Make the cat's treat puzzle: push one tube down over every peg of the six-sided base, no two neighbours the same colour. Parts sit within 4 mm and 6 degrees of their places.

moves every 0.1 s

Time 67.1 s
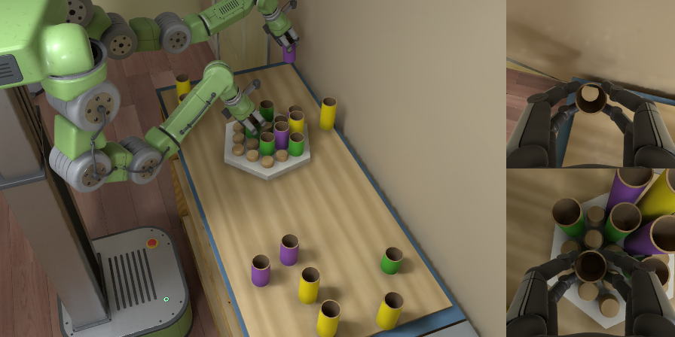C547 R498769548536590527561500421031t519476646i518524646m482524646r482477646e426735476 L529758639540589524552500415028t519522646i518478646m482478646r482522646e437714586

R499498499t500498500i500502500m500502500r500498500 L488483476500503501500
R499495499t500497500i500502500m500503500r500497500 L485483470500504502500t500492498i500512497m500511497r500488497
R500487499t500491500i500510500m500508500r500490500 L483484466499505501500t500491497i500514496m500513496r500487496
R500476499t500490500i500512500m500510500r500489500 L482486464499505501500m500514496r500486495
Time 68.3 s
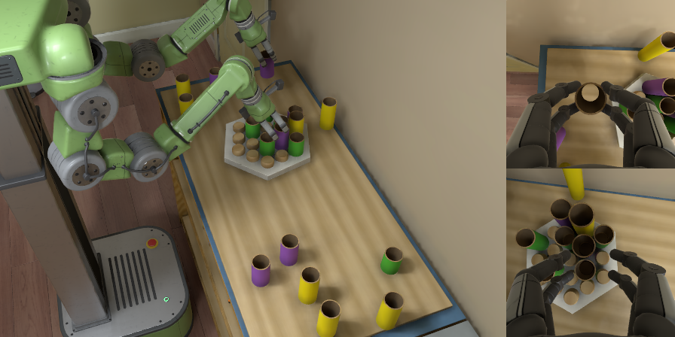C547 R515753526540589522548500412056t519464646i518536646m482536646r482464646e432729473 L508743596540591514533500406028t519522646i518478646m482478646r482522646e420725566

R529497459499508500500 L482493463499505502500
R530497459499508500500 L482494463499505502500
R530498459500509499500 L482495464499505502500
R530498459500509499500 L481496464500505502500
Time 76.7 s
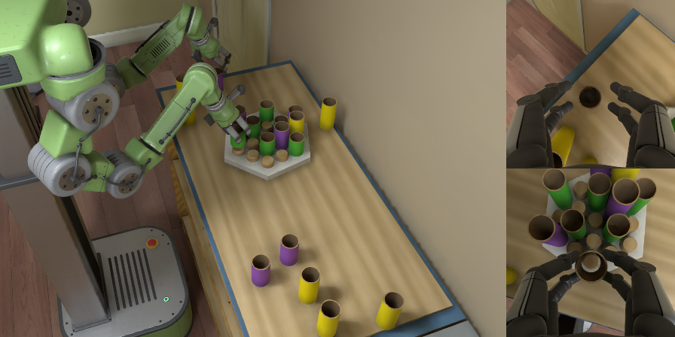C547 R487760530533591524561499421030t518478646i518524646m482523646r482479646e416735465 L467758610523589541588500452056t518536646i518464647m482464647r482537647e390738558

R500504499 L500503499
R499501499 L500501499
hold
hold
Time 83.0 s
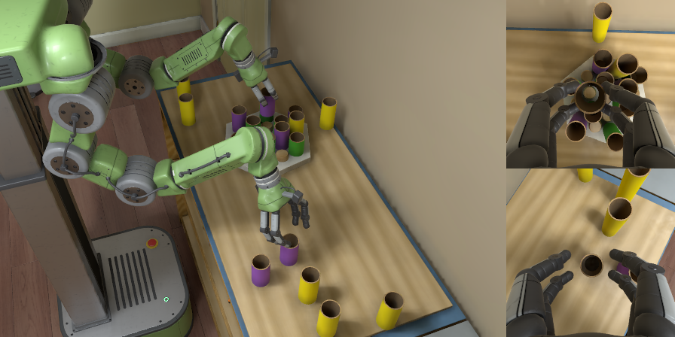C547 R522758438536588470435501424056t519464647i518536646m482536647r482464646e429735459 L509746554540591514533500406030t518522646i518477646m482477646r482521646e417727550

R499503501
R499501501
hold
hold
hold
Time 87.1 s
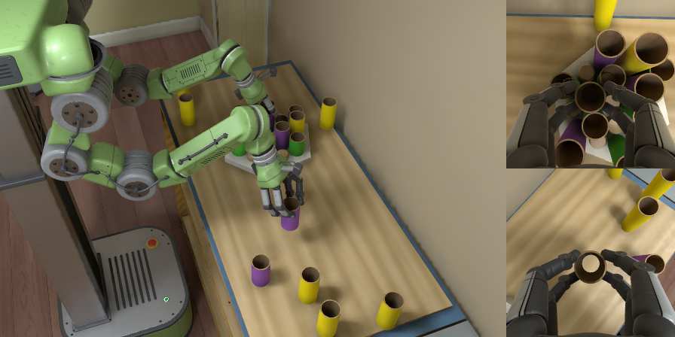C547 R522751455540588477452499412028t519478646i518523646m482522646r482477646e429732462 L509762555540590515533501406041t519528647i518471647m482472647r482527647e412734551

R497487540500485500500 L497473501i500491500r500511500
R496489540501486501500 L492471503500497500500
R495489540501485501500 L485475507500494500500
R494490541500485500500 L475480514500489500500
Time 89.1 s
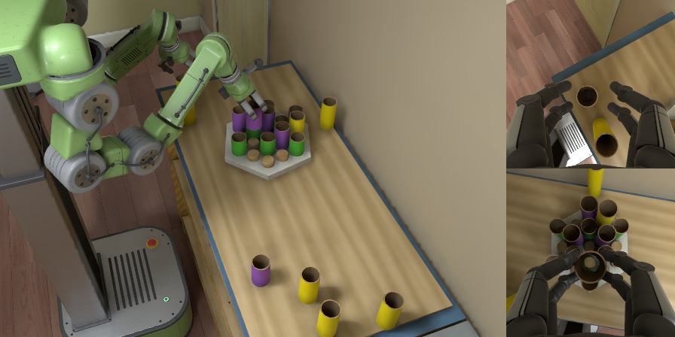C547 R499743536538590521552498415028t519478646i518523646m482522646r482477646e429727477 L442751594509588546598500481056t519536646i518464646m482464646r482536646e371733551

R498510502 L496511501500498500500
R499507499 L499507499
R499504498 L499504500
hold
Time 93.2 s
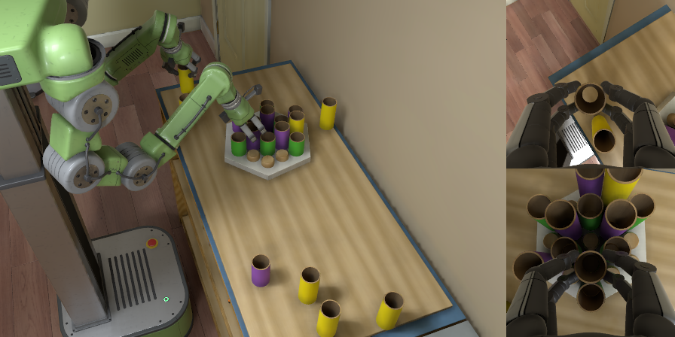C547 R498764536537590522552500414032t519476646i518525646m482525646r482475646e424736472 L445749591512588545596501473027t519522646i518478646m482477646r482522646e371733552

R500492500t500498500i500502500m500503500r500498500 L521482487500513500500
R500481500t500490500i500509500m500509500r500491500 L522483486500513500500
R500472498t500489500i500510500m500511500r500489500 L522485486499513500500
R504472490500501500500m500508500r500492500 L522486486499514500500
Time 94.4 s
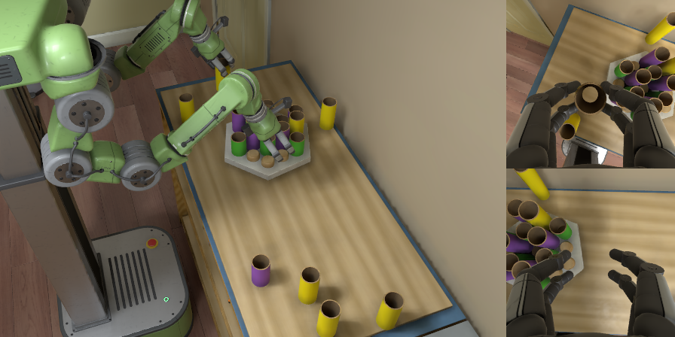C547 R518746499541590517538500407056t519464647i518536647m482536646r482464647e429729467 L477734573533590529563502422027t519522646i518478646m482477646r482522646e393724554

R518496449500507499500 L521492487499513499500
R516497449499506500500 L522493487499514499500
R514497449499506500500 L522494487500514500500
R513498448500507499500 L522495487500513500500
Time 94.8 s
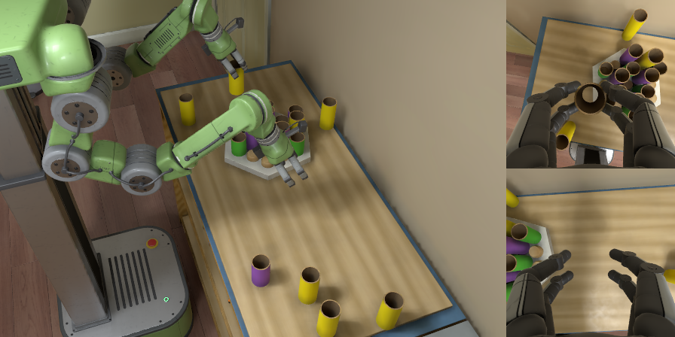C547 R525744476543589513529500404056t519464647i518536647m482536646r482464647e432728462 L487731568538590521545502411027t519522646i518478646m482477646r482522646e401722554

R512498447500507499500 L521496487499513500500
R510499447499507499500 L521497487499513500500
R509500447499507499500 L520500489500512500500
R507501447499506499500e505498493 L515505491500510499500e513506500
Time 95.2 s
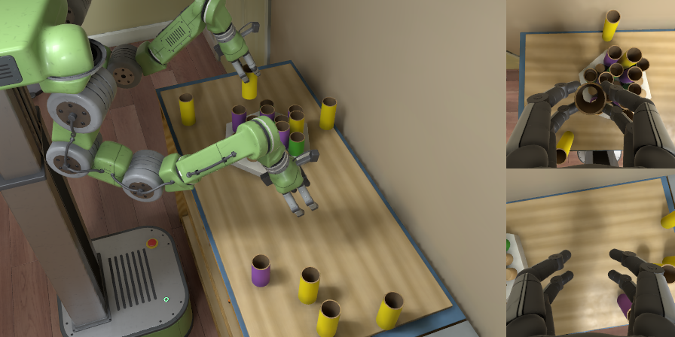C547 R530745452545589509519500402056t519464647i518536647m482536646r482464647e436728457 L497731562540591513528502404027t519522646i518478646m482477646r482522646e409720553

R505501447499506499500e508496486 L509510494499507499500e506506500
R503501447500507500500e505498492 L503510498e502508500
R502502447500507499500 L500509500
R501505447500506499500 L498507500
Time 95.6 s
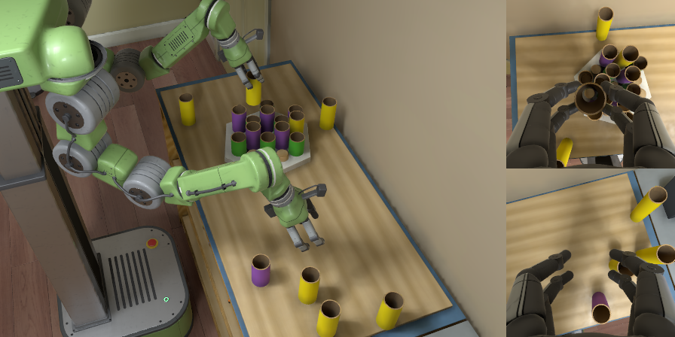C547 R532746428546589505510501400056t519464647i518536647m482536646r482464647e439726450 L499736561541590511524501403027t519522646i518478646m482477646r482522646e410723553

R500507449499506500500 L498504500
R499511457499505500500 L499502501
R498514469499504499500
R498513485
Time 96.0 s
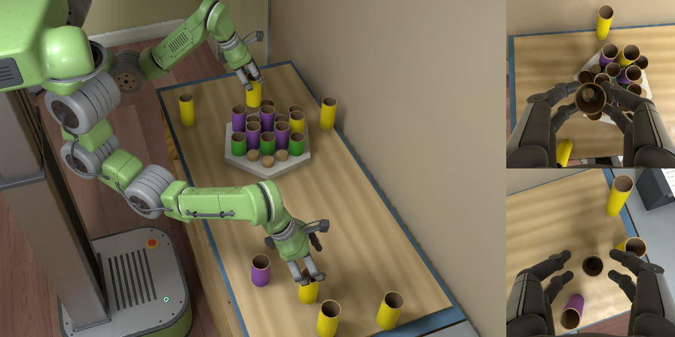C547 R532752411546589502503500400056t519464647i518536647m482536646r482464647e441726444 L499737561541590511524501403027t519522646i518478646m482477646r482522646e410724553

R498509497
R498506501
R499504501500500500500
hold
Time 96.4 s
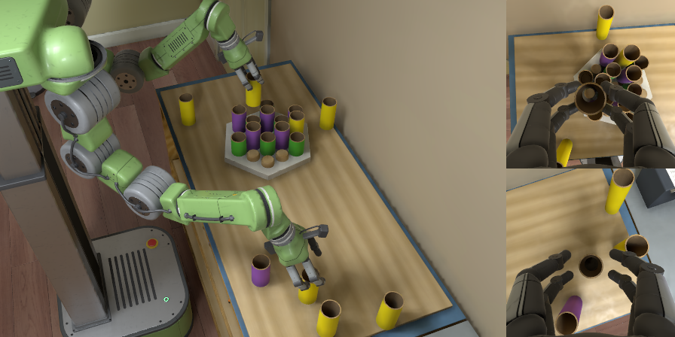C547 R532755411547589502503500400056t519464647i518536647m482536646r482464647e440728444 L499737561541590511524501403027t519522646i518478646m482477646r482522646e410724553

hold
hold
hold
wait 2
R498499502 L498499501
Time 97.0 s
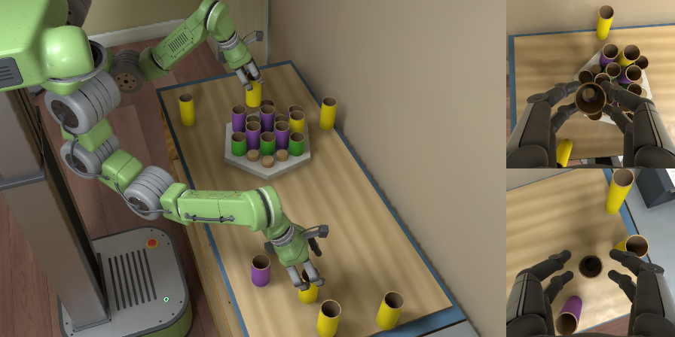C547 R532754411547588502503500400056t519464647i518536647m482536646r482464647e440728444 L499737561541590511524501403027t519522646i518478646m482477646r482522646e410724553

R498498502 L498499502
hold
R499499501
hold
hold
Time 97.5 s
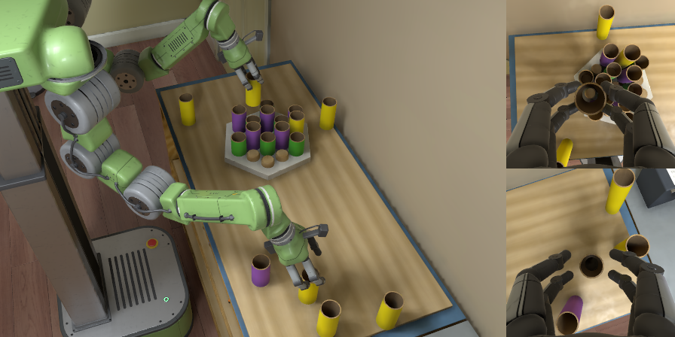C547 R532754411547588502503500400056t519464647i518536647m482536646r482464647e440728444 L499737561541590511524501403027t519522646i518478646m482477646r482522646e410724554

R498509500t500506500i500495500m500495501r500505500 L499502500
R497518499 L499507500
R497520500t500506500i500495500m500495500r500505500 L499518500t499491497i501513496m501515495r501486495
R498516501t500506500i500494500m500494500r500505500 L498529501500500499500
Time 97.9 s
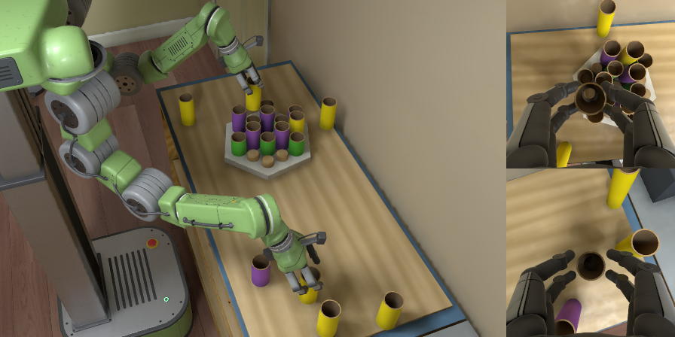C547 R532762411547589502503500400045t519470647i518531647m482531647r482468647e439730445 L499742561541590511524501403028t519522646i518478646m482477646r482522646e409727554

R498511501t500506500i500494500m500494500r500505500 L498533501
R499505500500501499500t500506500i500494500m500495500r500505500 L499532501
R499502500t500506500i500494500m500494500r500506500 L499525500
R499500501500500500500t500506500i500494500m500494500r500506500 L498517500
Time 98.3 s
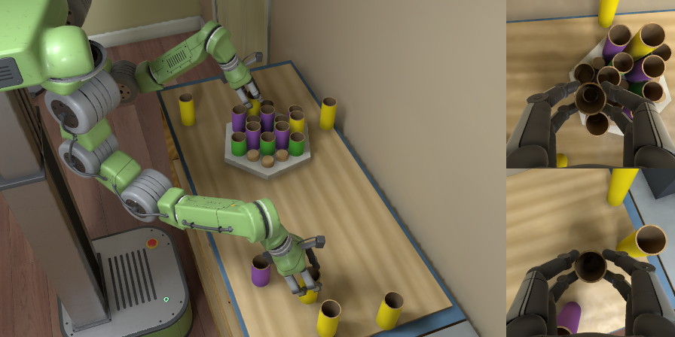C547 R532764411547588501502500400032t519477647i518525647m482525647r482475647e438732445 L499755561542590511524501403028t519522646i518478646m482477646r482522646e404734553

Rt500501500i500499500m500499500r500506500 L498513501
Rt500504498i500495498m500495498r500504498 L499513501
R499497500t500508497i500488496m500489496r500509497 L498515501
R499493500t500512496i500483494m500483494r500514495 L498515501
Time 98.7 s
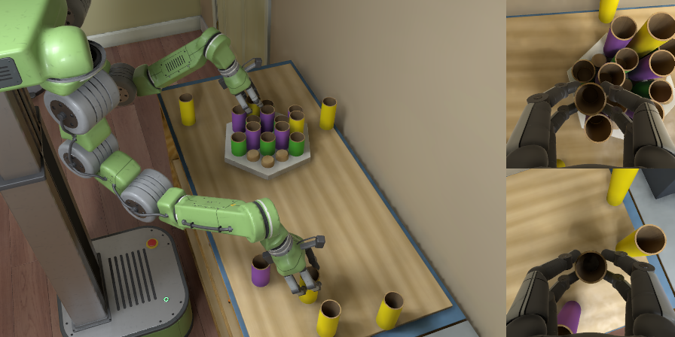C547 R532763411547588501503500400028t519479647i518523646m482524646r482476647e438732445 L499759561543590511524501403027t519521646i518478646m482477646r482522646e402736553

R500486501i500483495m500483495r500515495 L498511501
R500482501i500485495r500516495
R500482501m500485495 L499506501
R500487501 L499502501
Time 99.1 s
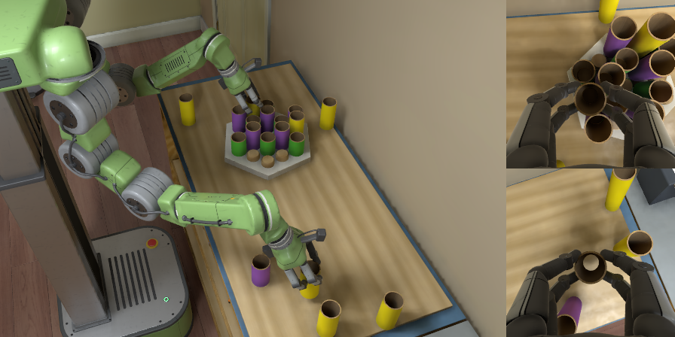C547 R532757411547588502503500400027t519479646i518522646m482523646r482476646e439729445 L499759561543590511524501403027t519521646i518478646m482477646r482522646e402736553

R500492501 L499501501
hold
hold
R498499501
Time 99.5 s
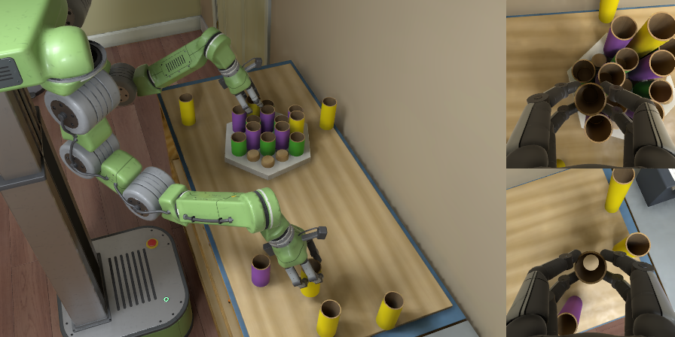C547 R532756411547588501503500400027t519479646i518522646m482523646r482476646e440729444 L499759561542590511524501403027t519521646i518478646m482477646r482522646e402736553

R498498502 Lt500493498i500510497m500511497r500489497
R499494505 Lt500498499i500503499m500504499r500496499
R498488511500499500500 L499501501t500501500i500499500m500499500r500501500
R497483525500497500500 L499500501t500501500i500499500m500499500r500501500
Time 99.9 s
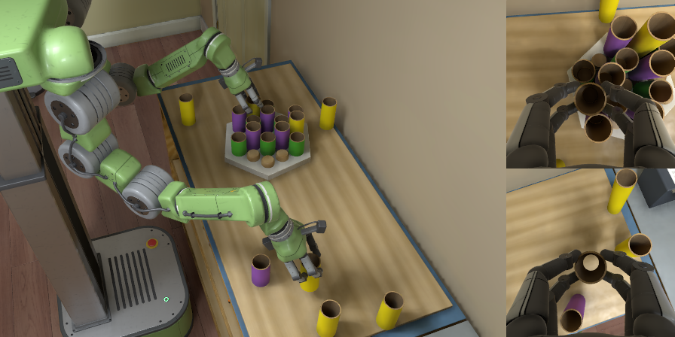C547 R531752414547588502504500400026t519479646i518522646m482523646r482476646e439728445 L499759561542590511524501403030t519523646i518477646m482475646r482524646e402736553

R496481539500495500500 L499499501t500502500i500499500m500499500r500502500
R494481547500495501500 L499496501t500502500i500498500m500498500r500502500
R493483550500494501500 L499493500t500506500i500494500m500494500r500506500
R493485551500494501500 L499488500t500512500i500488500m500489500r500513500
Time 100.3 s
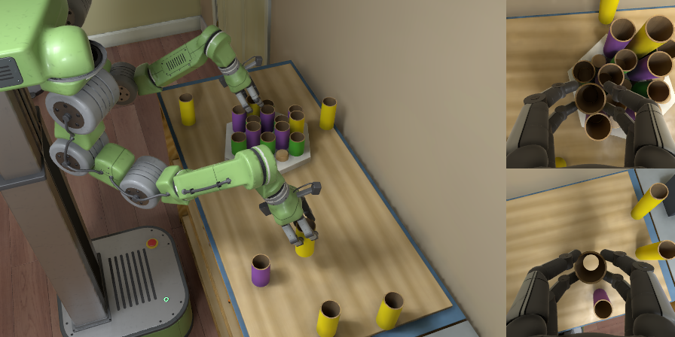C547 R529745435546589505512500401026t519479646i518522646m482523646r482476646e436727451 L499757561542590511524501403039t519528646i518472646m482471646r482528646e403735553

R493486551500494501500 L499483500m500491500r500510500
R493487552500494500500 L499479501
R492488552500494500500 L499477502
R492488551500494501500 L502476507r500501501
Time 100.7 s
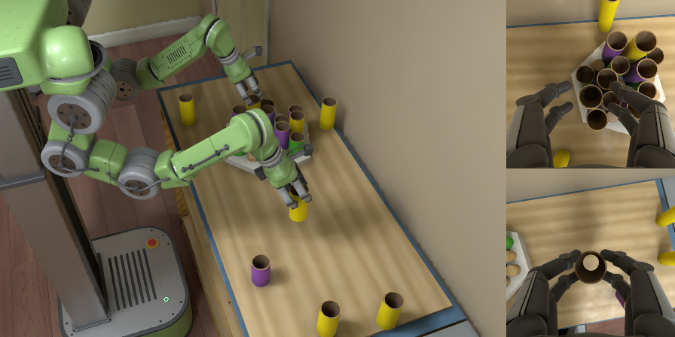C547 R527740455545589508519499402026t519479646i518522646m482523646r482476646e434726457 L499749561542590511524501403056t519536646i518464646m482464646r482536646e406732554

R492489551500494501500 L506478514
R492490552500494501500 L509481521500499499500
R491490552501494501500 L511485526501498499500
R490491552501493501500 L512487528501498499500m500500501
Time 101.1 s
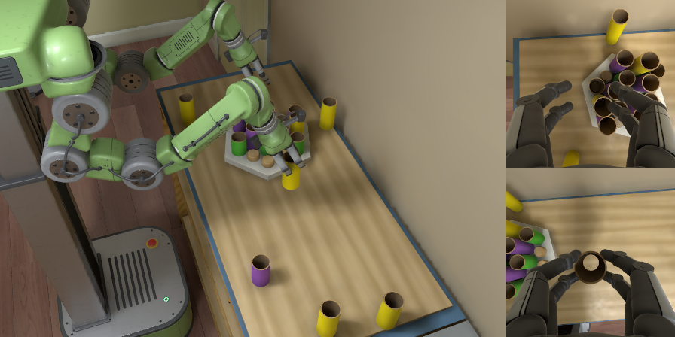C547 R522735481543590512529499404026t519479646i518522646m482523646r482476646e433724463 L504741571542590512526501403056t519536646i518464646m482464646r482537647e412727556

R490491551500493500500 L513489528500498499500
R490492551500494500500 L513492528500498499500
R490492551500494501500 L513493529500498499500
R489492551501494501500 L513496530500498498500
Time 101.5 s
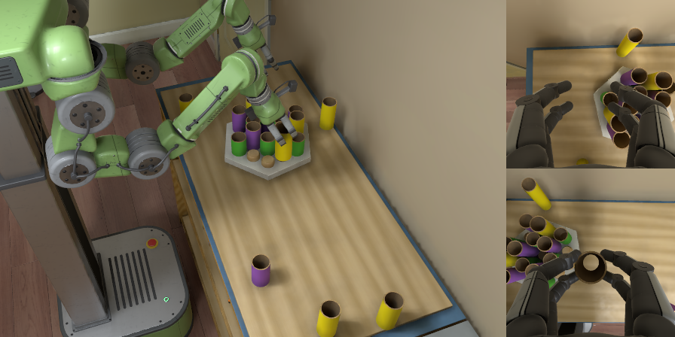C547 R518732503540590515538498407026t519479646i518522646m482523646r482476646e435721469 L510737584543589513528500404056t519536646i518464646m482464647r482537647e418723561

R488493552501494501500 L513498530501498498500
R488495551500494500500 L513501529501498499500
R488495551500493500500i501486496 L513503527501498499500
R488498551501493501500 L510506523500498498500
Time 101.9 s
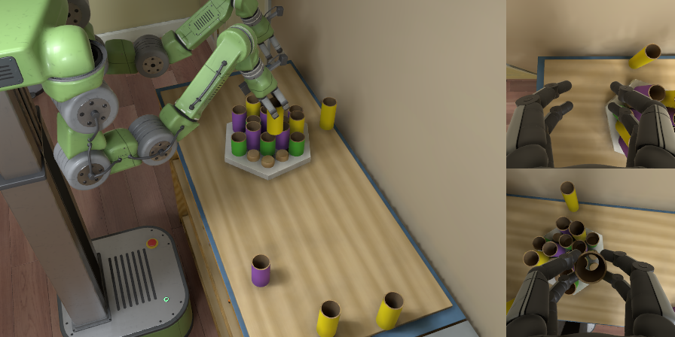C547 R513730527538591518547498412026t519479646i518522646m482523646r482476646e437718477 L516739597544589515531501405056t519536646i518464646m482464647r482537647e424721567

R488500549501494501500 L507509517
R490505540500495500500 L504510510
R492509528500496500500 L501508504
R496511514501498500500 L499504500
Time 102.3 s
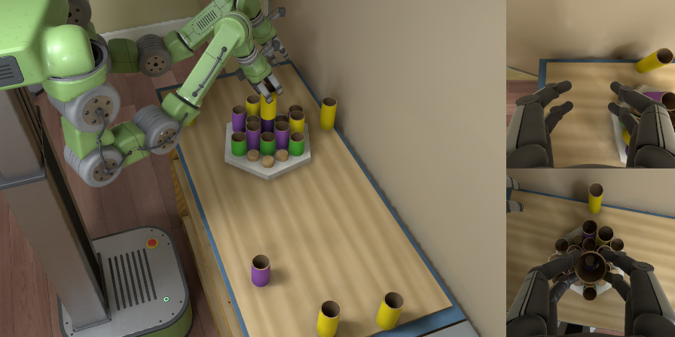C547 R509733543536591520552498415026t519479646i518522646m482523646r482477646e439718485 L518743601544588515532500405056t519536646i518464646m482464647r482537647e425722569

R498510503
R499507498
R500504498
hold
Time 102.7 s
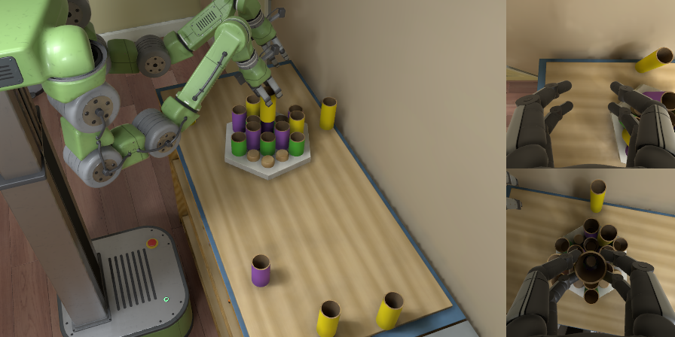C547 R509736543536591521552499415026t519479646i518522646m482523646r482477646e439720485 L518743601545588515532500405056t519536646i518464646m482464647r482537647e425722569

R499500499
Rt499509497i501489497m501487496r501513496
Rt499507498i501491498m501490498r501511497
Ri501491498r501511497
Rm501489497r501511497
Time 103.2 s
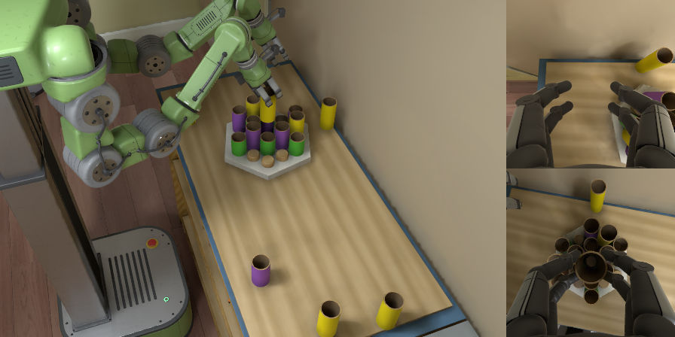C547 R509736543536591521552499415027t518479646i518523647m482524647r482477646e438720485 L518743601545588515532500405056t519536646i518464646m482464647r482537647e425722569

R500500498i501490497m501488496r501511497 L499499498
L500499498
R499500498
L499499499
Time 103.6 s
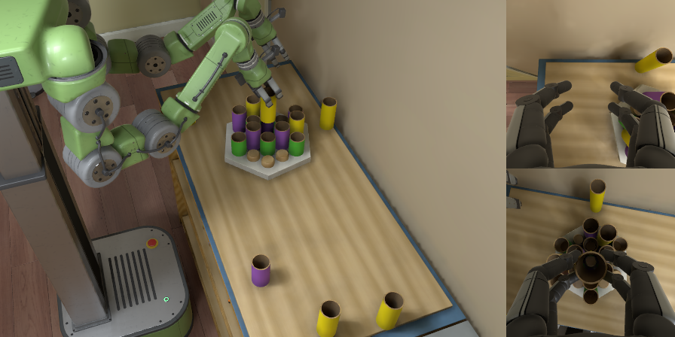C547 R509737542536591521552499415027t518479646i518523646m482524647r482477646e438720485 L518743601545588515532500405056t519536646i518464646m482464647r482537647e425722569

R499499499
hold
R499500499
R499503500
R499512500
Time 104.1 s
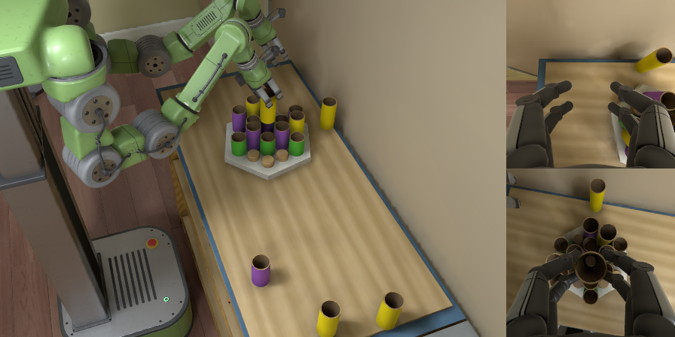C547 R509737542536591521552499415027t518479646i518522646m482524647r482477646e438721485 L518743601545588515532500405056t519536646i518464646m482464647r482537647e425722569

R499524500
R499531499
R499533499
R499529499
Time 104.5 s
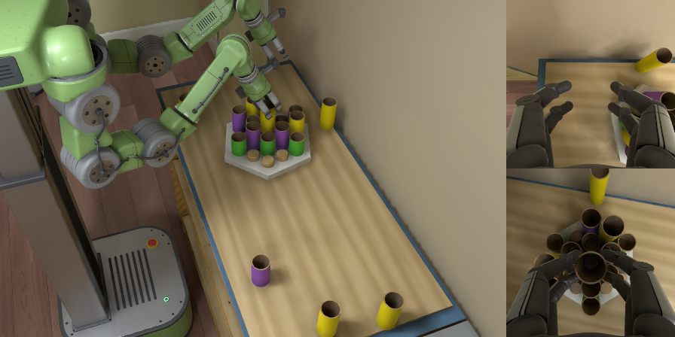C547 R509750543536591521552499415027t518479646i518522646m482524647r482477646e436727482 L518743601545588515532500405056t519536646i518464646m482464647r482537647e425722569

R499520499
R499514499
R499512499
R499513499
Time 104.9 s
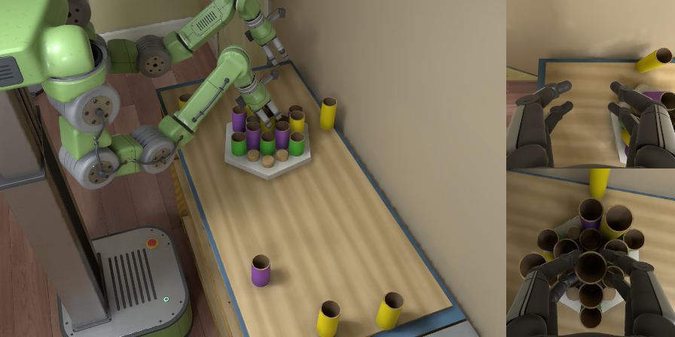C547 R509757543536591521552499415027t518479646i518522646m482523646r482476646e434730481 L518743601545588515532500405056t519536646i518464646m482464647r482537647e425722569

R498516499t500508498i501488497m501486496r501514496
R498514498t500510497i501487496m501485495r501515495
Ri500486496r500515495
R499507499
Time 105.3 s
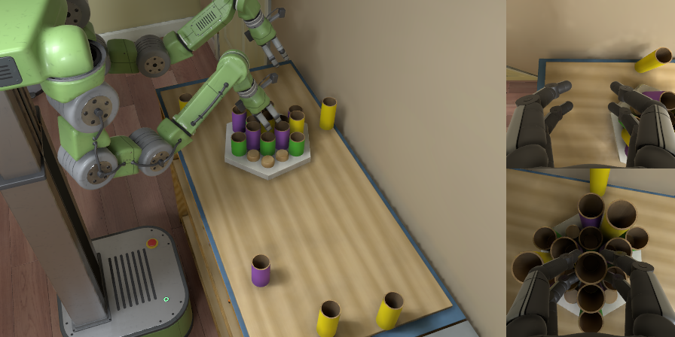C547 R509759543537590522552499415026t519480646i518522646m482523646r482477646e434732480 L517743600545588515532500405056t519536646i518464646m482464647r482537647e425722569

R499503499
R499500499
hold
hold
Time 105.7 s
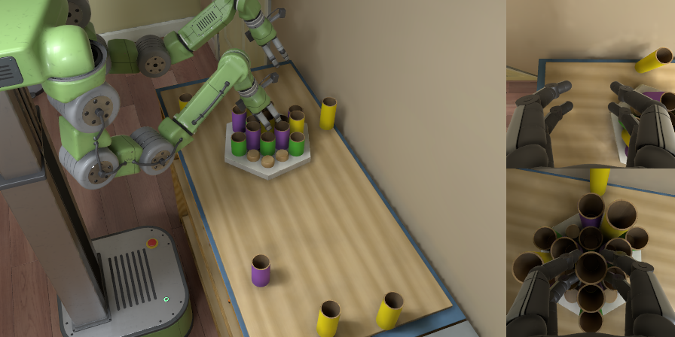C547 R509759543536591521552499415025t519480646i518522646m482523646r482477646e434731481 L518743601545588515532500405056t519536646i518464646m482464647r482537647e425722569

hold
R499500499t500504498i500493498m500492498r500507498
Rt500501500i500499500m500499500r500501500
R499499499t500499500i500501500m500501500r500499500
R499498499t500499500i500502500m500502500r500499500
R499496499t500498500i500502500m500502500r500498500 L500496498
R499491500t500497500i500502500m500502500r500498500 L501492497
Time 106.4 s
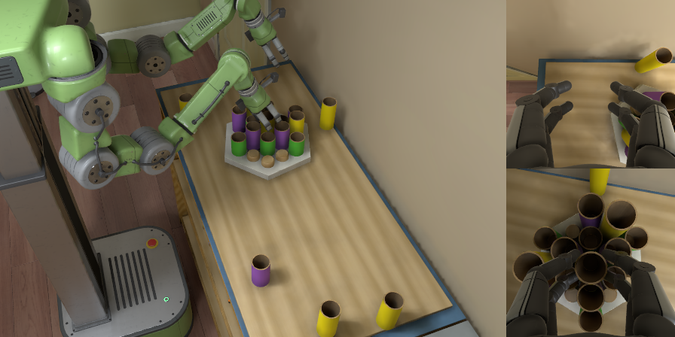C547 R509759542536591521552499415031t519478647i518525647m482526646r482474646e434731481 L518742600545588515532500405056t519536646i518464646m482464647r482537647e425722569

R499481500t500489500i500509500m500509500r500491500 L506489492
R499472498500501500500t499487500i500512500m500512500r500488500 L512488487501502500500
R500473491500504500500i500509500r500491500 L519491481501503500500
R502479482500508500500m500504500r500496500 L524494477500503500500
